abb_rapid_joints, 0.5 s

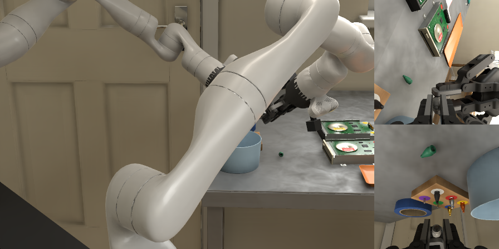R joints 6 60 -8 53 -44 66 -81, 701 -4 107, -1 73 -68, -100 -1 0, 16. L joints -17 63 -38 75 -45 43 28, 700 45 110, 18 -88 -44, 1 -45 89, 8. Camera -395 -948 633, 61 71 -36, 75 -66 -1
T_ROB_R: MoveAbsJ [5.7,59.7,-8.1,53.4,-43.6,66.1,-80.6], vmax, fine, tool0;
T_ROB_R: g_MoveTo 15.7;
T_ROB_L: MoveAbsJ [-17.2,63.2,-38.1,74.7,-44.8,43.2,27.5], vmax, fine, tool0;
T_ROB_L: g_MoveTo 8.3;

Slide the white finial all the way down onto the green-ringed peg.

T_ROB_R: MoveAbsJ [6.9,56.4,-4.9,54.7,-39.0,66.1,-80.4], vmax, fine, tool0;
T_ROB_L: MoveAbsJ [-14.3,56.8,-32.7,75.2,-40.8,43.1,21.4], vmax, fine, tool0;
T_ROB_L: g_MoveTo 5.7;
